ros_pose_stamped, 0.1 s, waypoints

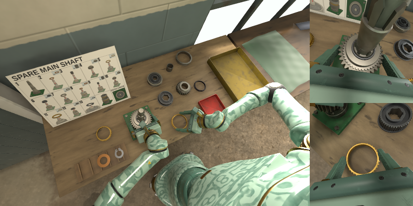R 409 -79 32, 49 41 -77, 64 -77 1, 85. L 518 98 64, 75 -13 -65, -17 -99 0, 110. Base. Camera 369 205 783, 25 -28 -93, -56 -82 10
right_pose: {position: {x: 0.4093, y: -0.0792, z: 0.0322}, orientation: {x: -0.883, y: -0.323, z: -0.321, w: 0.113}}
right_gripper: {position: 0.0854}
left_pose: {position: {x: 0.5184, y: 0.0985, z: 0.0637}, orientation: {x: 0.904, y: -0.079, z: 0.418, w: 0.036}}
left_gripper: {position: 0.1100}
base: {forward: 0.0000, left: 0.0000, turn_left: 0.000}

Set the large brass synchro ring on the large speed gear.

right_pose: {position: {x: 0.4251, y: -0.0597, z: 0.0918}, orientation: {x: -0.883, y: -0.323, z: -0.322, w: 0.113}}
right_gripper: {position: 0.0753}
left_pose: {position: {x: 0.4798, y: 0.1059, z: 0.0772}, orientation: {x: 0.902, y: -0.074, z: 0.423, w: 0.032}}
base: {forward: -0.0001, left: -0.0006, turn_left: 0.000}
